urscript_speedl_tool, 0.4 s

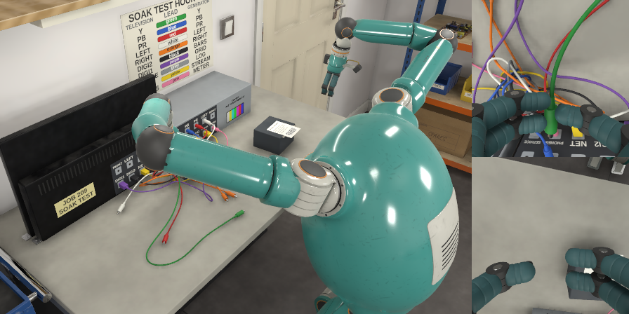R 336 733 1448, -9 99 5, -43 1 -90, 26, tips 0 -22 130, 12 21 131, -12 21 130. L -193 815 1127, 5 97 24, -79 18 -58, 5, tips 0 13 130, 12 -8 131, -12 -10 131. Base. Camera 1785, 0 57 82, 100 -1 0

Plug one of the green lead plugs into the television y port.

speedl(in_tool([0.000, 0.000, 0.000, 0.00, 0.00, 0.00]), a=5) # right
rq_move(202) # right
set_thumb([0.000, 0.000, 0.000]) # right
set_index([0.000, 0.000, 0.000]) # right
set_middle([0.000, 0.000, 0.000]) # right
speedl(in_tool([-0.124, 0.060, 0.080, -0.08, -0.09, -0.40]), a=5) # left
rq_move(255) # left
set_thumb([0.000, -0.005, -0.005]) # left
set_index([0.000, 0.006, -0.004]) # left
set_middle([0.000, 0.005, -0.002]) # left
set_base([0.000, 0.000, 0.000])
